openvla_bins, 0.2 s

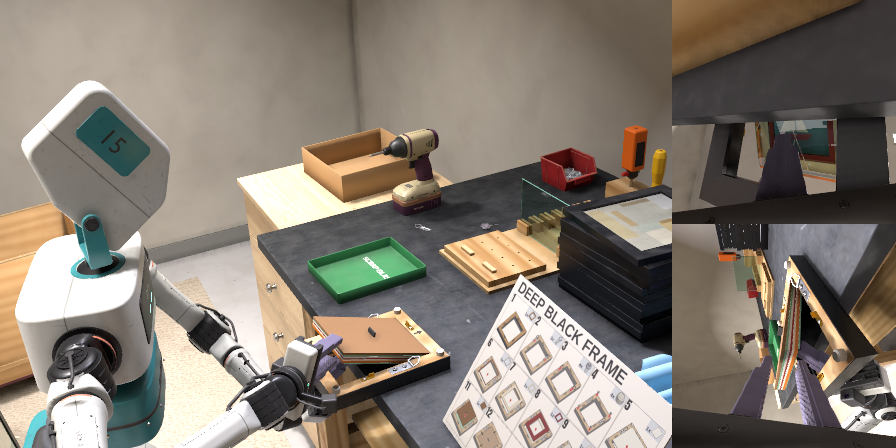R -8 234 1453, 40 -18 90, -24 93 29, 34. L 23 254 1528, 51 -60 -62, -19 -78 60, 0. Base. Camera 1872, -8 -89 -45

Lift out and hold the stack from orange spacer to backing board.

129 129 129 128 128 128 67 128 128 128 128 128 128 0 128 128 128
